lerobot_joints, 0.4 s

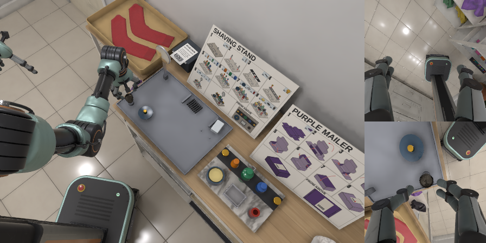R joints 16 -2 75 -2 -91 -128, 504 -220 107, 0 0 -100, -62 78 0, 46, tips 0 -32 145, 12 31 147, -12 31 147. L joints 14 -1 92 -1 -106 90, 491 231 189, 0 0 -100, 0 -100 0, 126, tips 0 75 145, 12 -74 147, -12 -74 147. Torso joints 918. Base. Camera -10 -552 1032, 41 7 -91, 17 -99 0
{"right_j1.pos": 15.6, "right_j2.pos": -2.2, "right_j3.pos": 75.3, "right_j4.pos": -2.1, "right_j5.pos": -90.8, "right_j6.pos": -127.9, "right_grip.pos": 36, "right_thumb_x.pos": 0.0, "right_thumb_y.pos": -32.0, "right_thumb_z.pos": 145.3, "right_index_x.pos": 11.5, "right_index_y.pos": 31.2, "right_index_z.pos": 146.8, "right_middle_x.pos": -11.5, "right_middle_y.pos": 30.6, "right_middle_z.pos": 146.7, "left_j1.pos": 14.2, "left_j2.pos": -1.1, "left_j3.pos": 92.2, "left_j4.pos": -1.1, "left_j5.pos": -106.3, "left_j6.pos": 90.0, "left_grip.pos": 100, "left_thumb_x.pos": 0.0, "left_thumb_y.pos": 75.1, "left_thumb_z.pos": 145.5, "left_index_x.pos": 11.5, "left_index_y.pos": -74.1, "left_index_z.pos": 146.5, "left_middle_x.pos": -11.5, "left_middle_y.pos": -74.1, "left_middle_z.pos": 146.5, "t1.pos": 918.2, "forward.pos": 0.0, "left.pos": 0.0, "turn_left.pos": 0.0}

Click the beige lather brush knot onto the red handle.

{"right_j1.pos": 16.1, "right_j2.pos": -2.2, "right_j3.pos": 70.5, "right_j4.pos": -2.0, "right_j5.pos": -86.5, "right_j6.pos": -127.7, "right_grip.pos": 36, "right_thumb_x.pos": 0.0, "right_thumb_y.pos": -32.3, "right_thumb_z.pos": 145.4, "right_index_x.pos": 11.5, "right_index_y.pos": 30.6, "right_index_z.pos": 147.0, "right_middle_x.pos": -11.5, "right_middle_y.pos": 30.9, "right_middle_z.pos": 146.8, "left_j1.pos": 14.2, "left_j2.pos": -1.1, "left_j3.pos": 92.1, "left_j4.pos": -1.1, "left_j5.pos": -106.3, "left_j6.pos": 90.0, "left_grip.pos": 100, "left_thumb_x.pos": 0.0, "left_thumb_y.pos": 75.2, "left_thumb_z.pos": 145.4, "left_index_x.pos": 11.5, "left_index_y.pos": -74.1, "left_index_z.pos": 146.5, "left_middle_x.pos": -11.5, "left_middle_y.pos": -74.1, "left_middle_z.pos": 146.5, "t1.pos": 918.2, "forward.pos": 0.0, "left.pos": 0.0, "turn_left.pos": 0.0}
